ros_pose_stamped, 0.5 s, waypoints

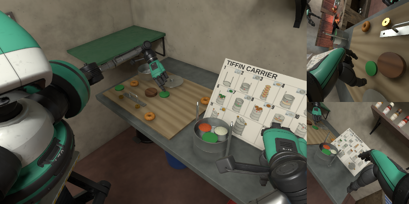R 651 38 278, 8 38 -92, 20 90 39, 96, tips 15 -12 123, 21 106 124, 4 106 125, -13 107 122, -28 104 102. L 316 648 79, 39 10 -92, -24 97 0, 48, tips 15 -3 124, 15 -90 125, 6 -43 74, -10 -40 66, -21 -39 59. Base. Camera 483 -313 706, -19 78 -60, 98 16 -10
right_pose: {position: {x: 0.6510, y: 0.0380, z: 0.2778}, orientation: {x: 0.105, y: 0.975, z: 0.196, w: 0.021}}
right_gripper: {position: 0.0960}
right_thumb: {thumb_x: 0.0150, thumb_y: -0.0121, thumb_z: 0.1230}
right_index: {index_x: 0.0211, index_y: 0.1057, index_z: 0.1242}
right_middle: {middle_x: 0.0040, middle_y: 0.1063, middle_z: 0.1253}
right_ring: {ring_x: -0.0125, ring_y: 0.1067, ring_z: 0.1216}
right_little: {little_x: -0.0281, little_y: 0.1044, little_z: 0.1022}
left_pose: {position: {x: 0.3158, y: 0.6480, z: 0.0794}, orientation: {x: -0.119, y: 0.972, z: 0.025, w: 0.202}}
left_gripper: {position: 0.0484}
left_thumb: {thumb_x: 0.0151, thumb_y: -0.0035, thumb_z: 0.1243}
left_index: {index_x: 0.0150, index_y: -0.0903, index_z: 0.1253}
left_middle: {middle_x: 0.0062, middle_y: -0.0433, middle_z: 0.0742}
left_ring: {ring_x: -0.0099, ring_y: -0.0401, ring_z: 0.0658}
left_little: {little_x: -0.0215, little_y: -0.0390, little_z: 0.0591}
base: {forward: 0.0000, left: 0.0000, turn_left: 0.000}

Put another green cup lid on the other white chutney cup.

right_pose: {position: {x: 0.6510, y: 0.0377, z: 0.2777}, orientation: {x: 0.105, y: 0.975, z: 0.196, w: 0.021}}
right_thumb: {thumb_x: 0.0149, thumb_y: -0.0120, thumb_z: 0.1231}
right_index: {index_x: 0.0211, index_y: 0.1056, index_z: 0.1243}
right_ring: {ring_x: -0.0126, ring_y: 0.1067, ring_z: 0.1216}
left_pose: {position: {x: 0.3180, y: 0.6528, z: 0.0246}, orientation: {x: -0.095, y: 0.972, z: 0.033, w: 0.212}}
left_gripper: {position: 0.0486}
left_thumb: {thumb_x: 0.0152, thumb_y: -0.0037, thumb_z: 0.1242}
left_index: {index_x: 0.0151, index_y: -0.0905, index_z: 0.1253}
left_middle: {middle_x: 0.0063, middle_y: -0.0433, middle_z: 0.0741}
left_ring: {ring_x: -0.0100, ring_y: -0.0401, ring_z: 0.0657}
left_little: {little_x: -0.0212, little_y: -0.0390, little_z: 0.0585}
